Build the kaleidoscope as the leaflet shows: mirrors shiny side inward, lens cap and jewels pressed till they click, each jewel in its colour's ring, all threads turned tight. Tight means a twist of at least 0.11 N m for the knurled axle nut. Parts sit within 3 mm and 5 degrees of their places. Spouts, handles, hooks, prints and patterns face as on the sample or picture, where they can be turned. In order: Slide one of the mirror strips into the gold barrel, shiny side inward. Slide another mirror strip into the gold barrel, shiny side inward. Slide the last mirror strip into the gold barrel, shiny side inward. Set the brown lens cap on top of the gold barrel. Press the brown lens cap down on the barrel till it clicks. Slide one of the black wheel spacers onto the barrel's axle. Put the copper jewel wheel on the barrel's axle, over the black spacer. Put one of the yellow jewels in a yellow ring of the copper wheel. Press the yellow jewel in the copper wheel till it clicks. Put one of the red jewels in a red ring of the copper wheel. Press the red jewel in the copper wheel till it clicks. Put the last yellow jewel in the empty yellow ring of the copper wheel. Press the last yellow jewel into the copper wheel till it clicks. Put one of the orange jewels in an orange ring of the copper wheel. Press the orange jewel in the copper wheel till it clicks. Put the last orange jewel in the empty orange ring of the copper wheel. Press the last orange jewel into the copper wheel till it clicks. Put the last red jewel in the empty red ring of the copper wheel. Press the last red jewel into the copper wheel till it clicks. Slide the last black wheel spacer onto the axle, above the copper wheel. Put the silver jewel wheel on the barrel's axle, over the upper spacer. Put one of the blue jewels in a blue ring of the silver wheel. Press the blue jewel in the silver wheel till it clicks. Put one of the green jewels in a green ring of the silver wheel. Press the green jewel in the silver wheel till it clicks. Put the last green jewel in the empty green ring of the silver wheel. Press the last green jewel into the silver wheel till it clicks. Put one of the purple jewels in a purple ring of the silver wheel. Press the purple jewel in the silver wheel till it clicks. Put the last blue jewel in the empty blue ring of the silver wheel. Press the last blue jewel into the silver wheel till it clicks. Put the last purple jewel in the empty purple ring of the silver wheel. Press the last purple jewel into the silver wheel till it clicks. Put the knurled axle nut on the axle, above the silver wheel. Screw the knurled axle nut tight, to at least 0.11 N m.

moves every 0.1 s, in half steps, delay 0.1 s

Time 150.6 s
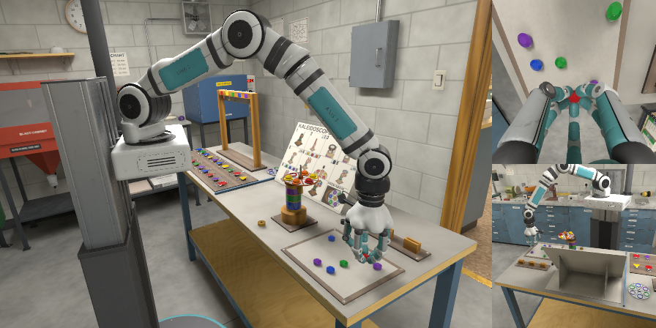C519 R571621413500600500585500447017t500483646i517495646m510513647r491513646l486495647e503486438

R468414558501514502500
R469416560501516502500
R468418563500516500500
R466424565500516500500
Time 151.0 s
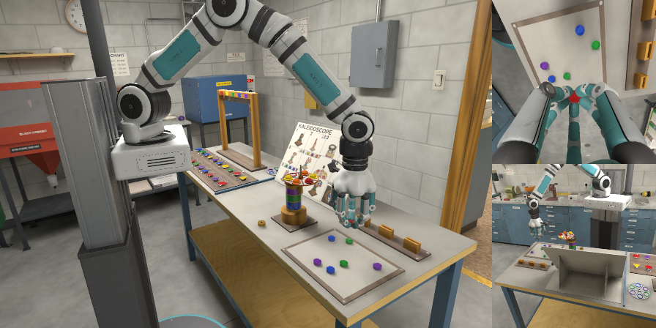C519 R565602426500600500579500438016t500483646i517495646m510513647r491513646l486495647e494469446

R464430570501516502500
R461436575501516502500
R458442580501516502500
R455450584502516499500
